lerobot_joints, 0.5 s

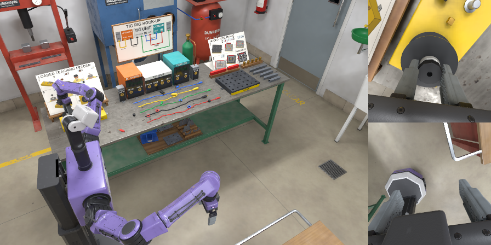R joints 143 53 52 76 69 132 148, 516 -402 1123, 0 0 -100, 0 -100 0, 94. L joints 142 52 -116 77 86 -96 108, -50 752 973, 0 0 -100, 52 -85 0, 36. Torso joints 675. Base. Camera 200 -975 2197, 26 71 -65, 94 -34 0
{"right_j1.pos": 143.3, "right_j2.pos": 52.8, "right_j3.pos": 51.8, "right_j4.pos": 75.5, "right_j5.pos": 68.6, "right_j6.pos": 131.8, "right_j7.pos": 147.5, "right_grip.pos": 100, "left_j1.pos": 142.2, "left_j2.pos": 52.0, "left_j3.pos": -115.8, "left_j4.pos": 76.5, "left_j5.pos": 86.0, "left_j6.pos": -96.3, "left_j7.pos": 107.8, "left_grip.pos": 39, "t1.pos": 675.0, "forward.pos": 0.0, "left.pos": 0.0, "turn_left.pos": 0.0}

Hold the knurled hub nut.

{"right_j1.pos": 143.3, "right_j2.pos": 52.7, "right_j3.pos": 51.8, "right_j4.pos": 75.4, "right_j5.pos": 68.6, "right_j6.pos": 131.8, "right_j7.pos": 147.4, "right_grip.pos": 100, "left_j1.pos": 143.3, "left_j2.pos": 51.6, "left_j3.pos": -115.9, "left_j4.pos": 76.5, "left_j5.pos": 84.9, "left_j6.pos": -95.7, "left_j7.pos": 37.1, "left_grip.pos": 0, "t1.pos": 674.4, "forward.pos": 0.0, "left.pos": 0.0, "turn_left.pos": 0.0}
